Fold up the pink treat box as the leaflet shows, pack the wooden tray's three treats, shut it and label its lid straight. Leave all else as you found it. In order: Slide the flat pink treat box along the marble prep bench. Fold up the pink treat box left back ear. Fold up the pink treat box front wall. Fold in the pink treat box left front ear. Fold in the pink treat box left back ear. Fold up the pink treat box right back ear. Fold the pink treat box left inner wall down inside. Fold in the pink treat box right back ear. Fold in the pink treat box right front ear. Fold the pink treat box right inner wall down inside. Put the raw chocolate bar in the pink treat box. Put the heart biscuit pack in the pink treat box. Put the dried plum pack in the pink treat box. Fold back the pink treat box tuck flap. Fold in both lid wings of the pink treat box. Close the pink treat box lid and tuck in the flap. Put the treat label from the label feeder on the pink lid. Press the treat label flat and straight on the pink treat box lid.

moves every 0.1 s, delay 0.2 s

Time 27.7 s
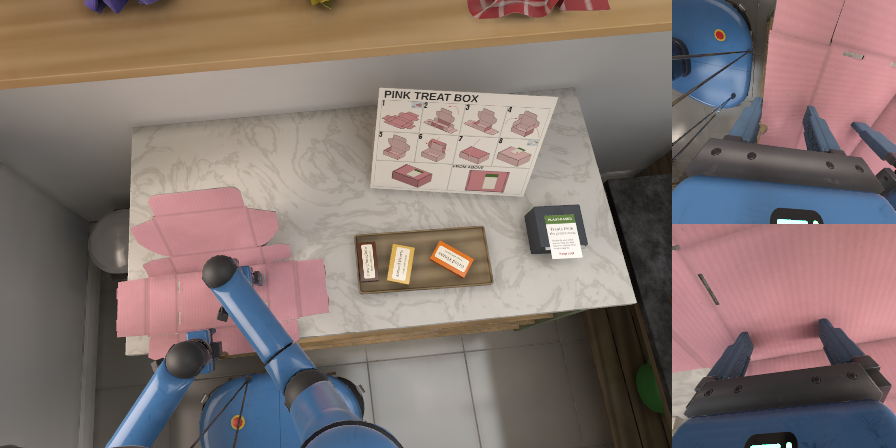C572 R429822313499599511400500492093e479757245 L414818274497598521489479597058e374757194

L491479522509499493500
L484484526509499490500
L478488528508499488500
L474492530507499489500
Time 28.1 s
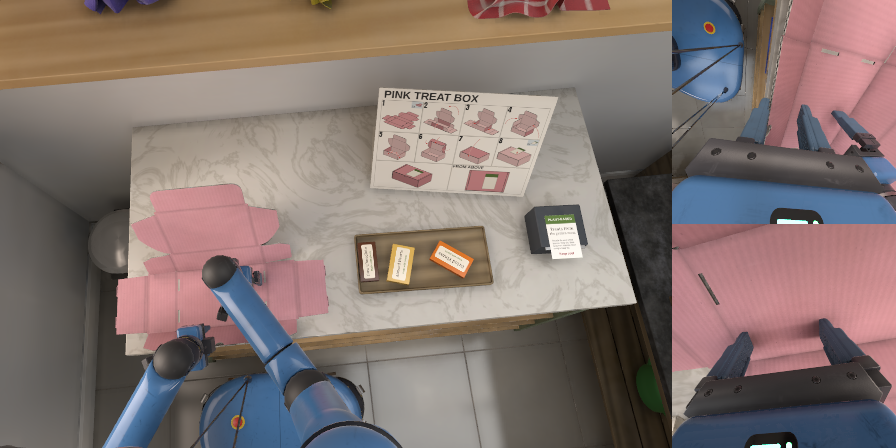C572 R429822314499599511400500492093e479757245 L411809279504596529487472595041e377755189

L473498530504500491500
L476505530500500495500
L481512529496500498500
L488517524493502500500
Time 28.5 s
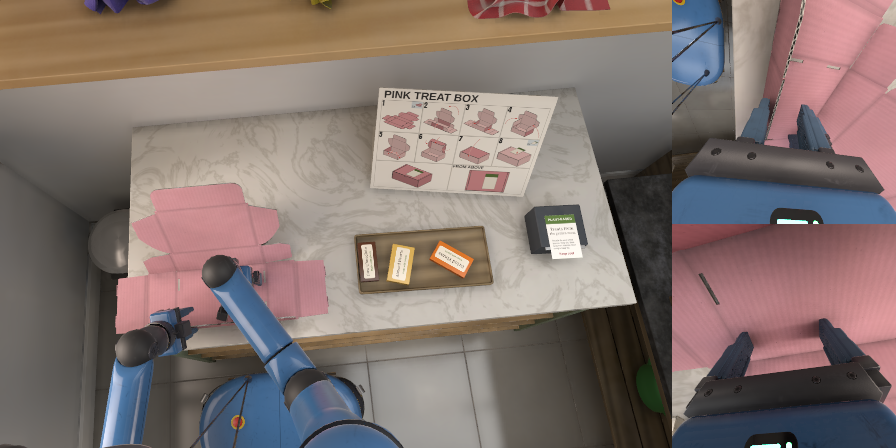C572 R429822314499599511400500492093e479757245 L401807290519591536481468593040e389757192

L493519519492502500500
L496519513494502500500
L496520510496501501500
L496521508
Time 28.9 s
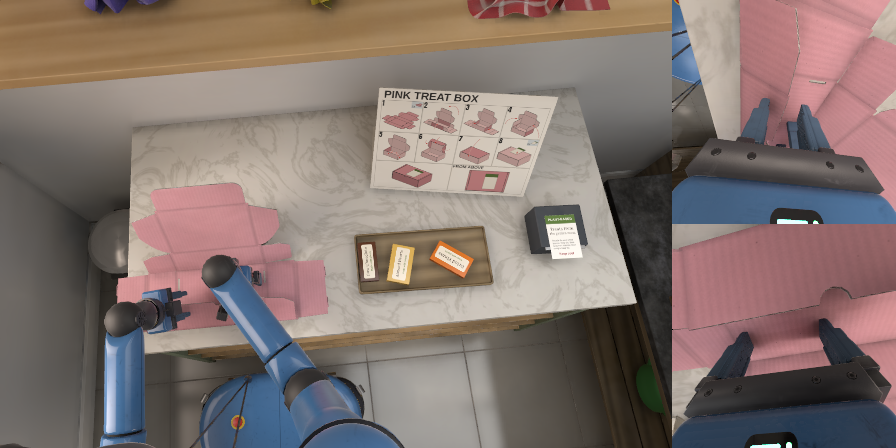C572 R429822314499599511400500492093e479757246 L397812298522594526483478596041e389760205

L496522507
hold
hold
hold
